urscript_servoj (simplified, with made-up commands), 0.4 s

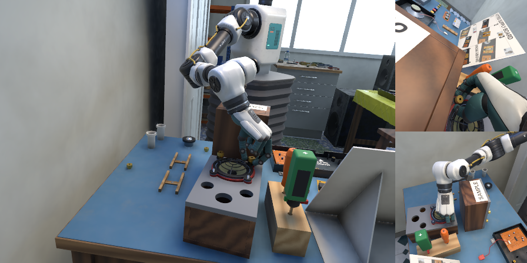R joints 20 54 80 70 -77 -37, 468 -522 136, -7 -4 -100, 88 47 -8, 17, tips 14 32 124, 25 64 126, 6 64 125, -11 43 56, -22 42 51. Torso joints 391. Base. Camera 893 -1044 456, -73 58 -36, 60 80 7
servoj([0.3563, 0.9365, 1.3941, 1.2278, -1.3423, -0.6419])
rq_move(210)
set_thumb([0.014, 0.032, 0.124])
set_index([0.025, 0.064, 0.126])
set_middle([0.006, 0.064, 0.125])
set_ring([-0.011, 0.043, 0.056])
set_little([-0.022, 0.042, 0.051])
set_torso([0.391])
set_base([0.000, 0.000, 0.0000])

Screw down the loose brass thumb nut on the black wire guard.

servoj([0.7443, 0.7816, 0.9452, 1.1506, -1.7561, -1.4356])
rq_move(212)
set_thumb([0.011, 0.032, 0.124])
set_index([0.024, 0.063, 0.125])
set_little([-0.022, 0.041, 0.051])
set_base([0.000, 0.000, -0.0002])
